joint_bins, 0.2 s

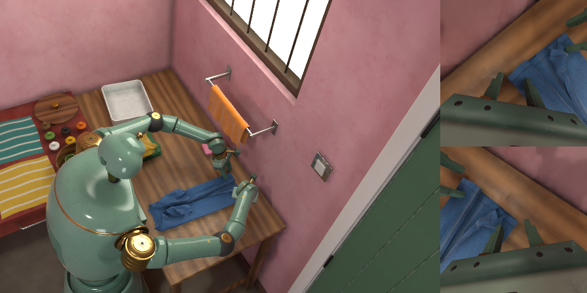R joints 88 18 -85 61 -119 68 -25, 682 -65 24, 28 32 -91, 76 -65 0, 44. L joints 93 19 -97 59 -104 61 -31, 688 92 23, 26 -32 -91, -79 -62 0, 44. Torso joints 221. Base. Camera -95 -833 1672, 39 51 -77, 87 -49 12

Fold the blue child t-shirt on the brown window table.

127 126 128 125 128 127 127 101 127 126 128 126 128 127 128 103 128 128 128 128
